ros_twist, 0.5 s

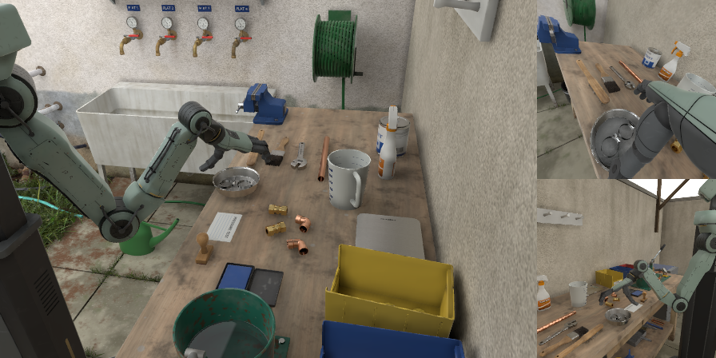R 479 -354 92, 23 17 -96, 61 -80 0, 115, tips 19 -42 127, 28 154 127, 5 154 128, -16 155 123. Camera -649 -730 749, 83 20 -52, 21 -98 -3

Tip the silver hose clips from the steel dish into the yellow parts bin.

twist: {linear: {x: -0.001, y: -0.001, z: -0.039}, angular: {x: 0.00, y: 0.00, z: 0.00}}
gripper: {position: 0.115}
thumb: {thumb_x: 0.000, thumb_y: 0.000, thumb_z: 0.000}
index: {index_x: 0.000, index_y: 0.000, index_z: 0.000}
middle: {middle_x: 0.000, middle_y: 0.000, middle_z: 0.000}
ring: {ring_x: 0.000, ring_y: 0.000, ring_z: 0.000}
